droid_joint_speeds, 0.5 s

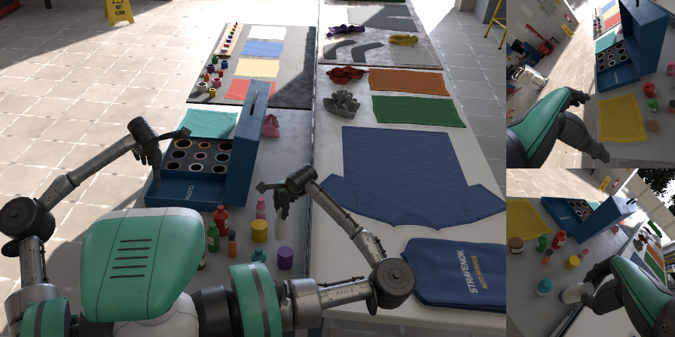R joints 100 98 -71 124 85 -75 27, 428 -384 1071, -1 0 -100, 100 -1 -1, 16, tips 15 30 124, 24 62 126, 6 58 124, -10 43 56, -22 42 51. L joints 118 13 -75 81 -108 99 -116, 531 -38 1201, 0 0 -100, -100 0 0, 96, tips 15 12 123, 21 -106 124, 4 -106 125, -13 -107 122, -28 -104 102. Torso joints 237. Base. Camera -601 -44 2002, 79 -19 -58, -24 -97 0

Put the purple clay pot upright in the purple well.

[0.00, 0.00, 0.00, 0.00, 0.00, 0.00, 0.00, 1.00, -0.002, 0.001, 0.002, -0.001, -0.003, 0.000, 0.000, 0.003, 0.003, 0.000, 0.000, 0.000, 0.000, 0.000, 0.000, 0.00, 0.00, 0.00, 0.00, 0.00, 0.00, 0.00, 0.00, 0.000, 0.000, 0.000, 0.000, 0.000, 0.000, 0.000, 0.000, 0.000, 0.000, 0.000, 0.000, 0.000, 0.000, 0.000, 0.000, 0.000, 0.000, -0.187]
